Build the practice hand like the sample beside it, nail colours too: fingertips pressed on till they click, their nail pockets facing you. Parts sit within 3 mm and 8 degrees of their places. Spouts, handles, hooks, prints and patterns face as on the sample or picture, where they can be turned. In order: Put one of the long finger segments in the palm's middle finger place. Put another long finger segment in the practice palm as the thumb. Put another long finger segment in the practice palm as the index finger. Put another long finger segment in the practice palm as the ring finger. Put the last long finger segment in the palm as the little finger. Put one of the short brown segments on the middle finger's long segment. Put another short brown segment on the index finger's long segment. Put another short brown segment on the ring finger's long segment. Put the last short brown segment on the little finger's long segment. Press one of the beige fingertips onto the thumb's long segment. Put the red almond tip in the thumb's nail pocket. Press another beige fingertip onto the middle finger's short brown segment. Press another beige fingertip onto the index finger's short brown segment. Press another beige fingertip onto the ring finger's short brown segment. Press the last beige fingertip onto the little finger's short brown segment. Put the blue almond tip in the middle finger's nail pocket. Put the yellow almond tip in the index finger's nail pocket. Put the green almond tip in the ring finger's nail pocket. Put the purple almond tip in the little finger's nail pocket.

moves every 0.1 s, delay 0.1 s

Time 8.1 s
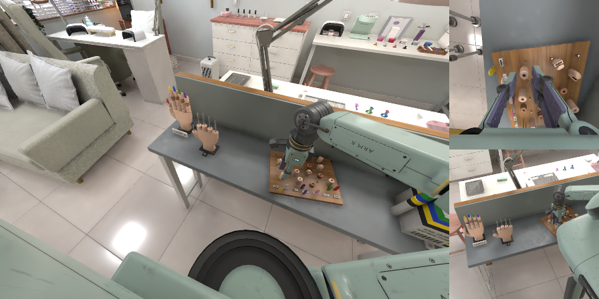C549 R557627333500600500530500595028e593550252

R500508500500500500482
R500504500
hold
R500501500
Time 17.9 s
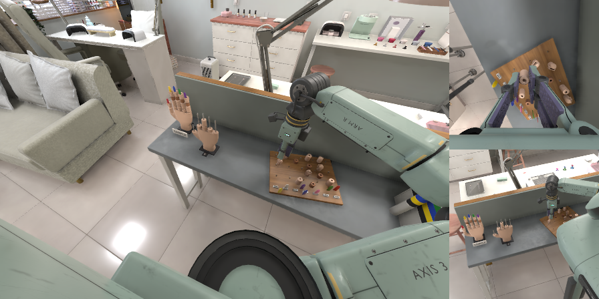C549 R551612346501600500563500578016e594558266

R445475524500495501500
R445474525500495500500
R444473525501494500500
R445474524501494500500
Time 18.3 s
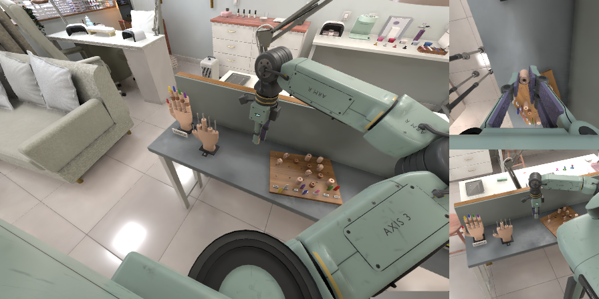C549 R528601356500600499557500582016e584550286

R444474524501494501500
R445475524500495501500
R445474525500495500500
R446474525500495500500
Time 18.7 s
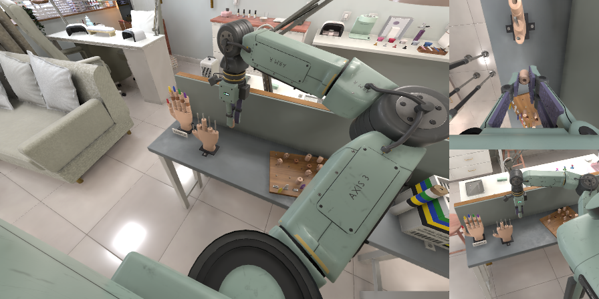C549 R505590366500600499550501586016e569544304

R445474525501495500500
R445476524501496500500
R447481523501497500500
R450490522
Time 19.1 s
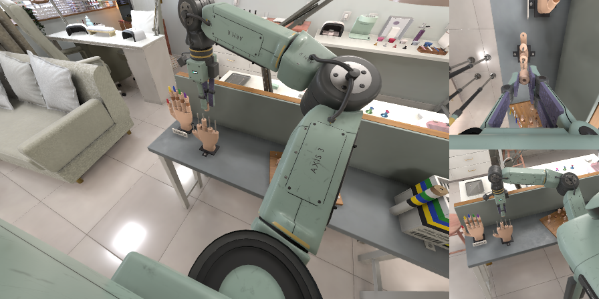C549 R482580376500600499544501590016e548539318

R468513515
R486534507
R498550502
R501553501
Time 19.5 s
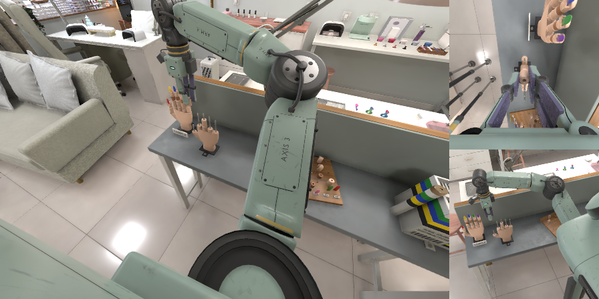C549 R468583382501600499543500590016e535541325

R501545500
R500529500
R500515499
hold
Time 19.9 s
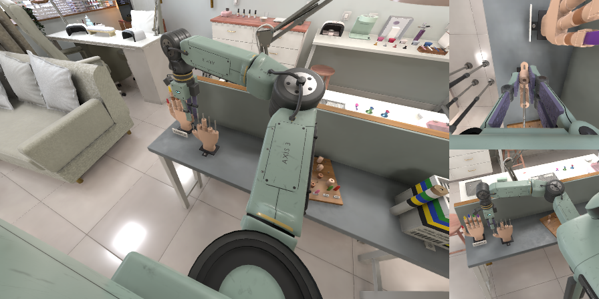C549 R467601382500600500543500590016e538549327

hold
hold
hold
R500502501
R500505501
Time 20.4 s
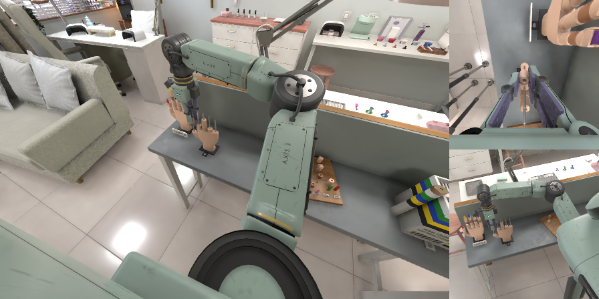C549 R467602382500600500543500590016e539549327

R500508500
R500511500
R500519500
R500526500
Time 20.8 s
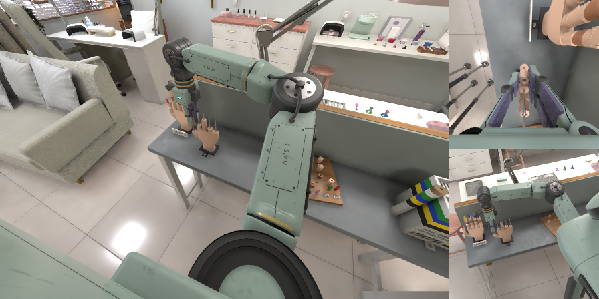C549 R468606382500600500543500590016e539551327

R500522500
R500513500
R500504500
R500501500500500500510
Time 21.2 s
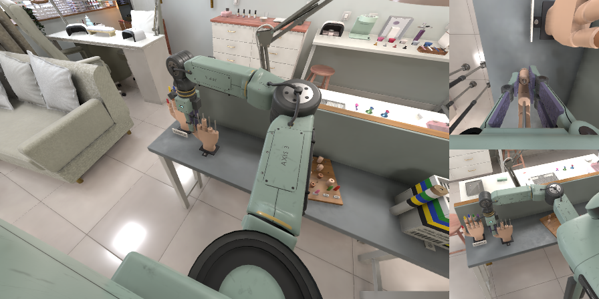C549 R468614382500600500543500590016e540555328

hold
hold
hold
hold
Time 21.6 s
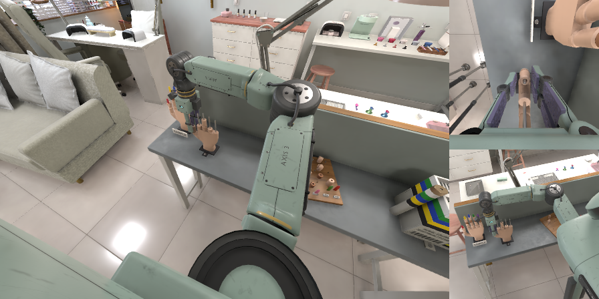C549 R468614382500600500543500590026e540555328

hold
R500484500
R500466500
R500448500
R501440500
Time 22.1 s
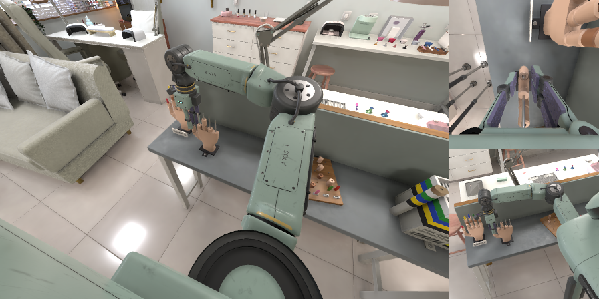C549 R468607382500600500543500590026e539552327

R503441499
R509452497
R529476493
R550498490
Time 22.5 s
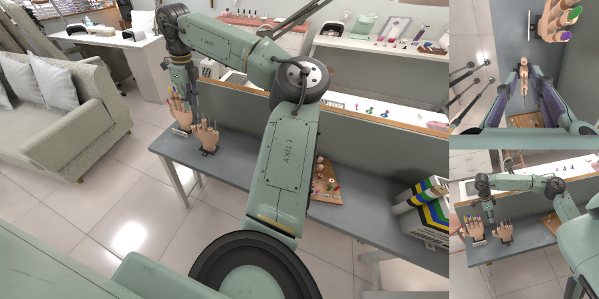C549 R469585382500600500543500590026e537542325

R563514488500499500500
R565520487
R564522486
R563522486499499500500
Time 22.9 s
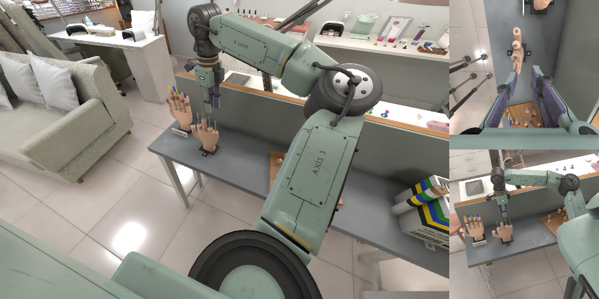C549 R496588376500600501542500591026e561544311

R563522486499498500500
R563521487
R563521487500499499500
R563522486500499499500
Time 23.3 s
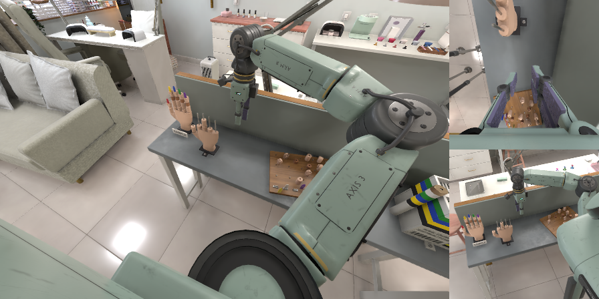C549 R519596372499600500540500591026e574549301

R562522486
R562522487499499500500
R564522487499498500500
R564522487
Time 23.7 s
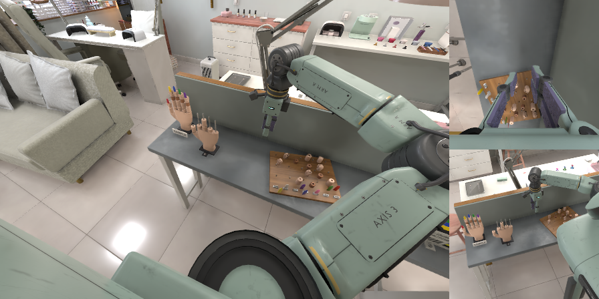C549 R545606366500600500539500592026e586555286

R563521486500499499500
R564521486500499499500
R560522487
R553523489
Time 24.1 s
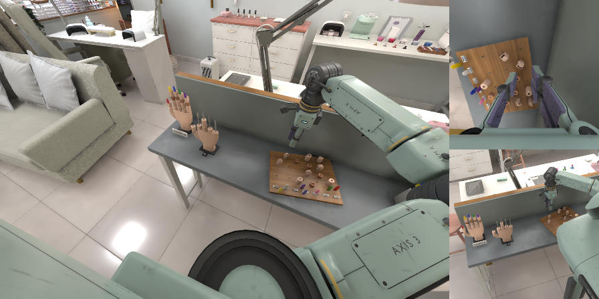C549 R572615360500600500537500593026e593562273

R539522492
R523517495
R510510498
hold
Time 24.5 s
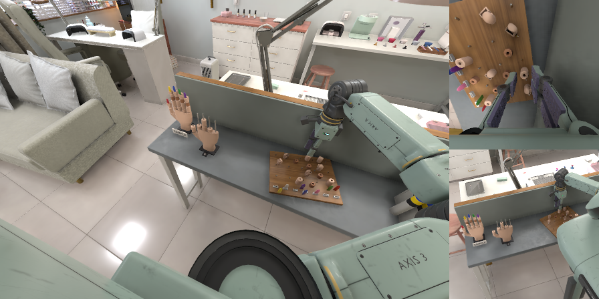C549 R589623357500600500537500593026e595567267

hold
hold
hold
R500505500
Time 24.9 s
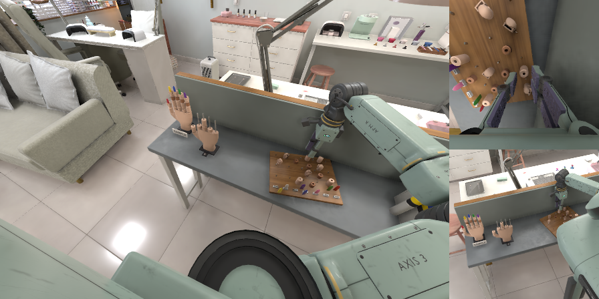C549 R590624356500600500537500593026e595567266

R500510500
R500515500
R500516500
R500514500
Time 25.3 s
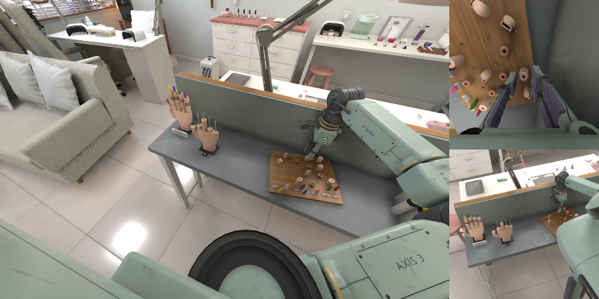C549 R590629357500600500537500593026e596569266

R500509500500499500484
R500504500
R500502500
hold
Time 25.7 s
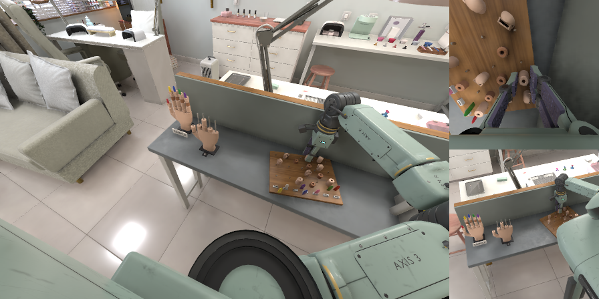C549 R589632357500600500536500593018e596571266

hold
hold
hold
R498487500500501500490
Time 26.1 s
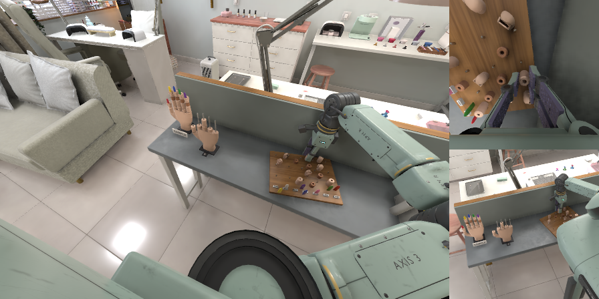C549 R589632357500600500536500593016e596571267

R493473501
R475464505
R456465509500499500500
R442468512e492485521
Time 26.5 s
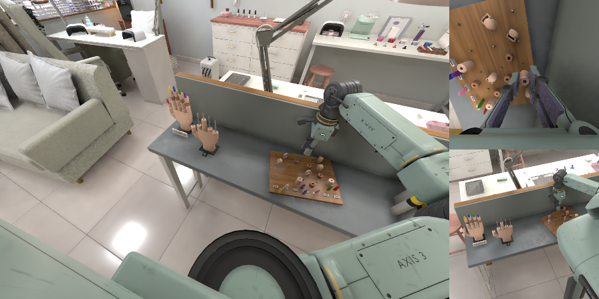C549 R583621358500600500537500593016e595566267

R439473512500499500500
R438476512500499501500
R438476512500498501500
R439477512
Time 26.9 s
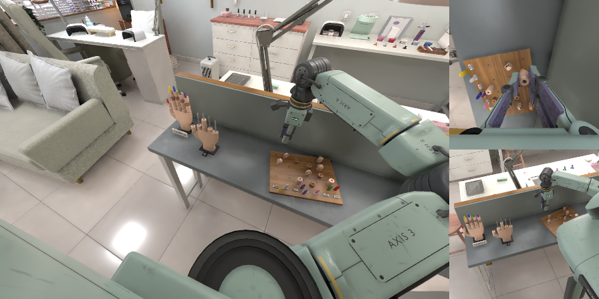C549 R558610363501600500535500594016e591560277

R437476513
R438476513500499501500
R438476512500498501500
R439476512500498500500
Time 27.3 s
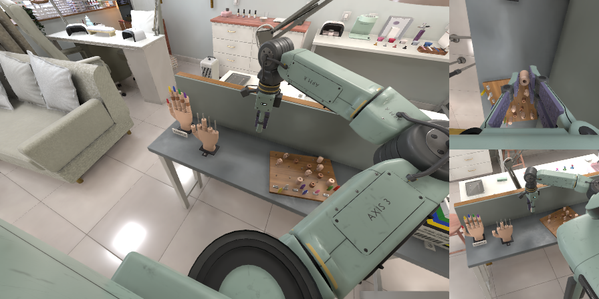C549 R531600368500600500533500594016e582553291

R440477512
R438476513500499500500
R438476512500498501500
R439477512
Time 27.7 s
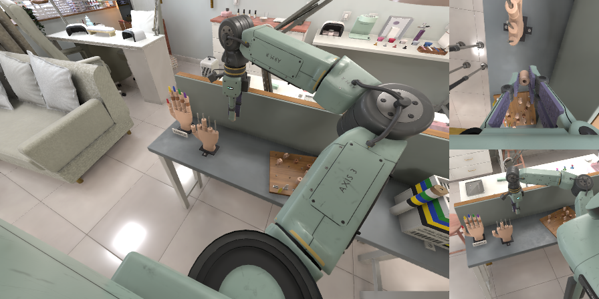C549 R506590373501600499531500595016e568546306

R439479512
R442485512
R449494510501499500500
R466506506
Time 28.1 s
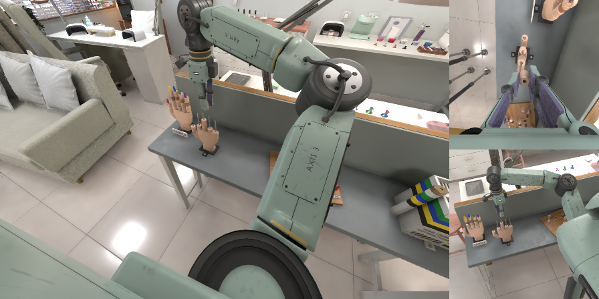C549 R478582378500600499530500595016e545541320

R487515503
R498513501
hold
hold
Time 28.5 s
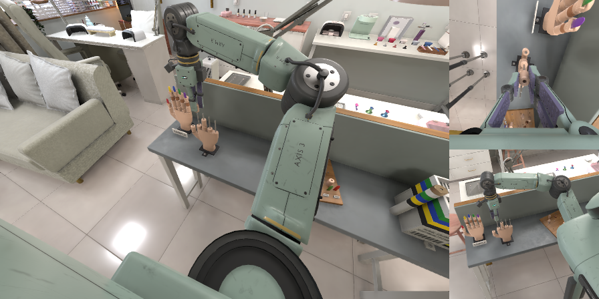C549 R475586379500600500530500596016e543542322

R501500500
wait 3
R501500500
hold
hold
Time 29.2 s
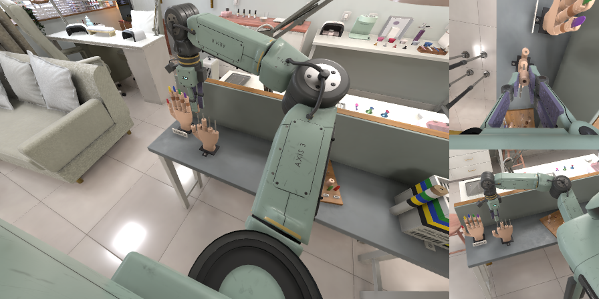C549 R475586379500600500530500595016e543542322

hold
R500503500
R500505500
R500508500
R500511500
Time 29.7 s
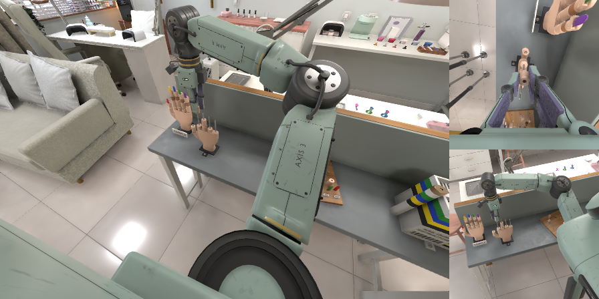C549 R475588379500600500530500596016e544543322

R500519500
R500525500
R500528500
R500525500
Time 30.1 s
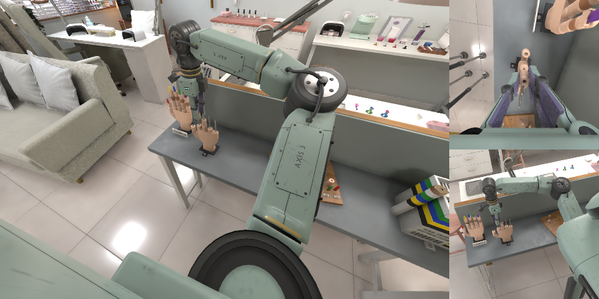C549 R475596379500600500530500595016e545546323

R500518500
R500510500
R500504500
R500502500500500500510
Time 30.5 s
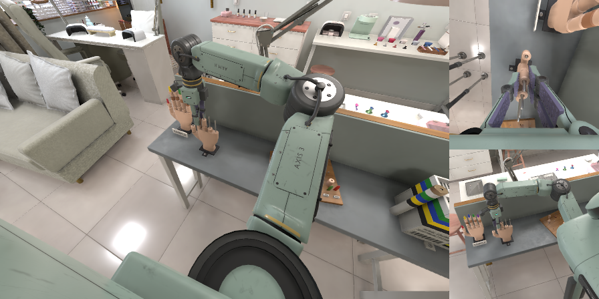C549 R475603379500600500530500596016e546550324

hold
hold
hold
hold
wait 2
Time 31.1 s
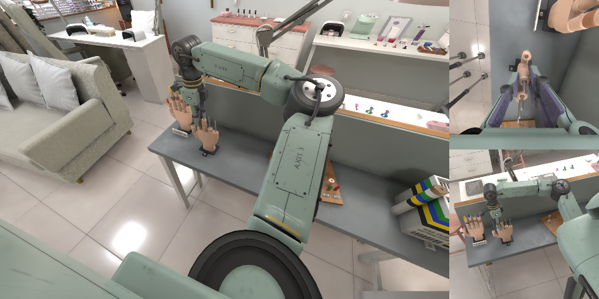C549 R475603379500600500530500596022e546550324

hold
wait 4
R500499500
hold
hold
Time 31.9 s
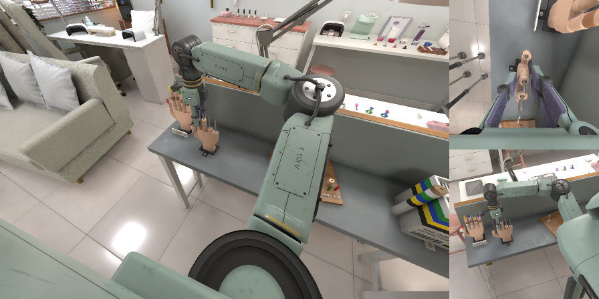C549 R475603379500600500530500596026e546550324

hold
R500486500
R500471500
R500455500
R502452498
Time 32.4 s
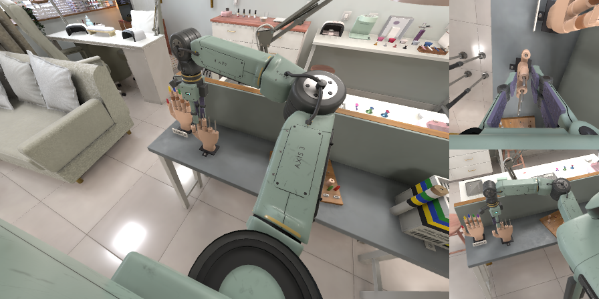C549 R475597379500600500530500595026e545547323

R514464492500501500500
R530485484
R545504478499503500500
R551516474499506500500
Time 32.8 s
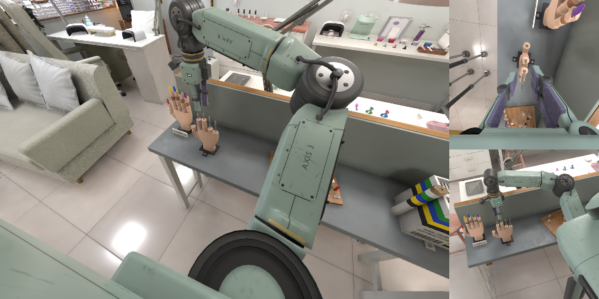C549 R483583375500600501531499595026e553541316

R553522472499508500500
R553523471500508500500
R552523472500509500500
R554524471499509500500
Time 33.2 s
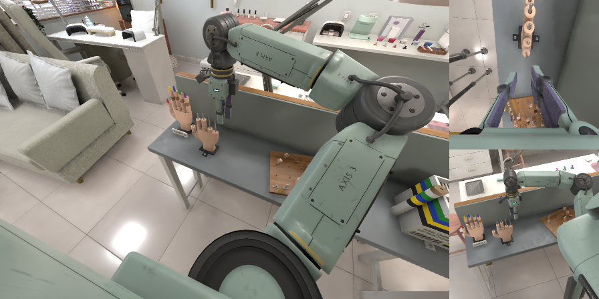C549 R502590365500600501539499592026e568544304

R552523473499509500500
R553523473499510500500
R553523472499510500500
R553523472499510500500
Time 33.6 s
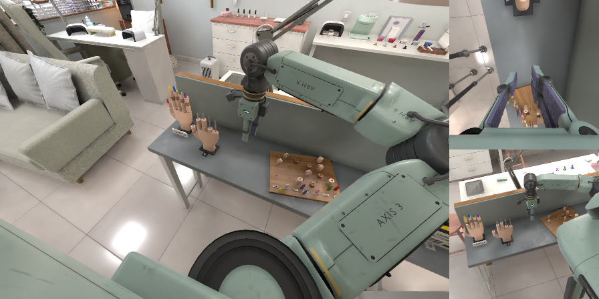C549 R524600353500600501552500586026e584549285

R553523472499510499500
R552522472500509499500
R553523472500509499500
R552523472500508500500
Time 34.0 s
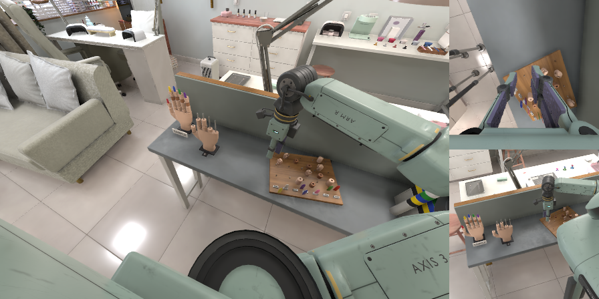C549 R546610341500600500563500577026e594555264

R548523475499507500500
R543523477499505499500
R531521483
R518517490
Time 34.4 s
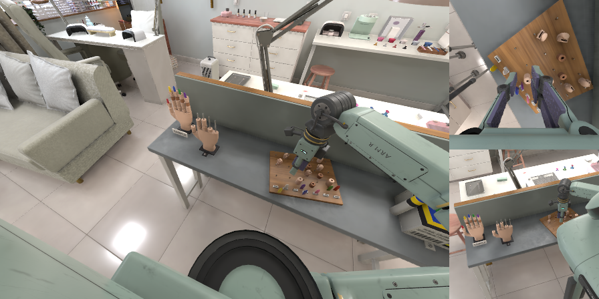C549 R567620331500600500571500571026e597562245

R507510497500500500500
hold
hold
hold
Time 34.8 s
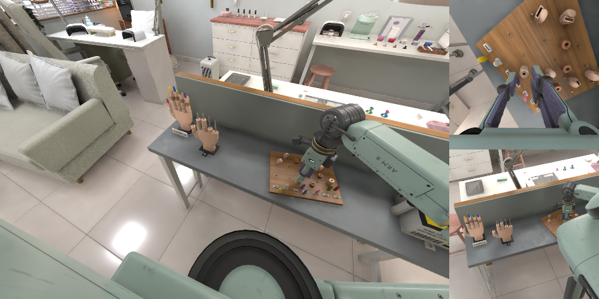C549 R571624328500600500571500570026e597565241

R500505500
R500510500
R500515500
R500516500
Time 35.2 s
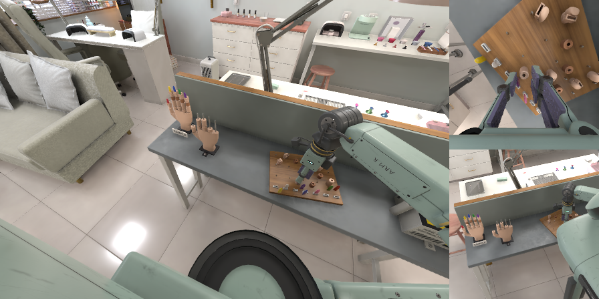C549 R571627328500600500571500570026e597566241

R500514500
R500509500500500500484
R500504500
R500502500e501505499
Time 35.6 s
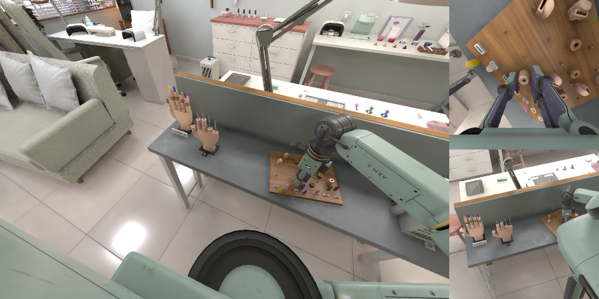C549 R571632328500600500571500570022e597568242

hold
hold
hold
hold
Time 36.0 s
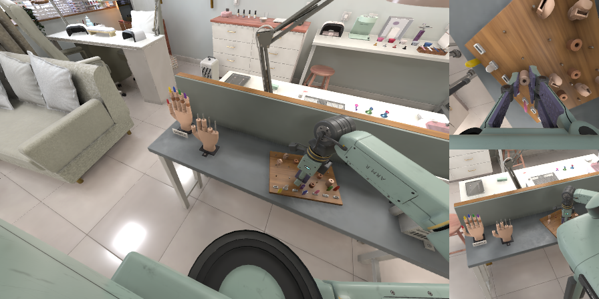C549 R571633328500600500571500570017e598570242

R500501500500500500490
hold
hold
R498486501
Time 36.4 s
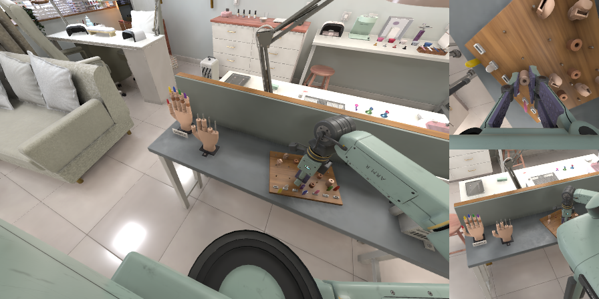C549 R571633328500600500571500570016e598570242

R493471504
R476462513500499500500
R459463522500498500500
R449467528500497500500
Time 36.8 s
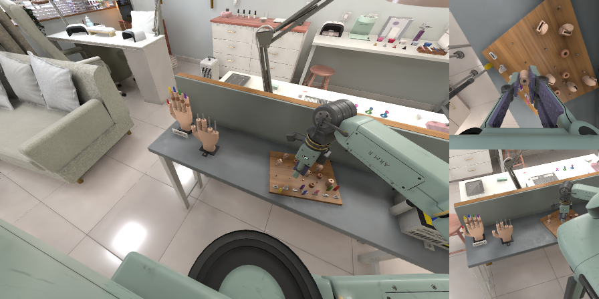C549 R565621332500600500571500571016e597565245

R446471529500496500500
R444473530500496500500
R443473531500495500500
R444474530500495501500
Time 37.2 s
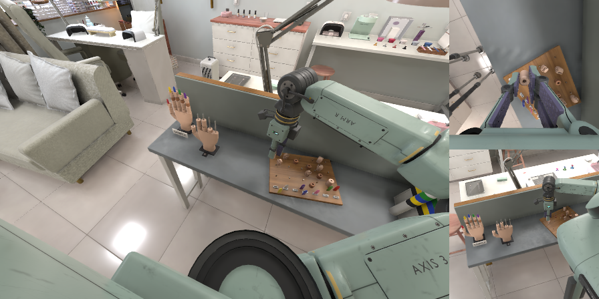C549 R542609344501600500567500575016e593555266

R443473530500494501500
R444473530501495501500
R444473530501495500500
R445474530501495500500
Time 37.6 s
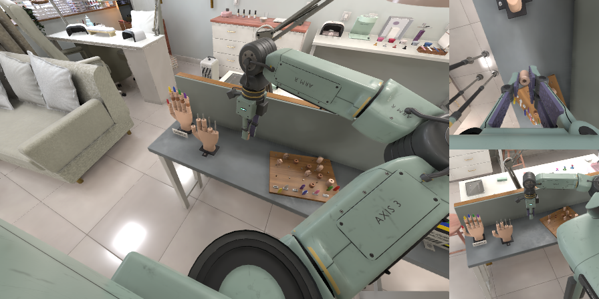C549 R515596358500600500560500580016e578546294

R444474530500495500500
R445476530
R450481527501498500500
R462492520501498501500
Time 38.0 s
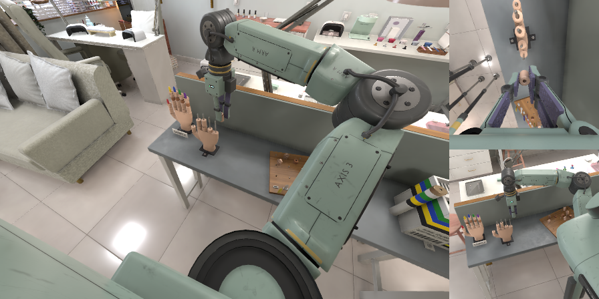C549 R495587369501600499556501583016e564541307

R476502513
R490505506
hold
R501501500
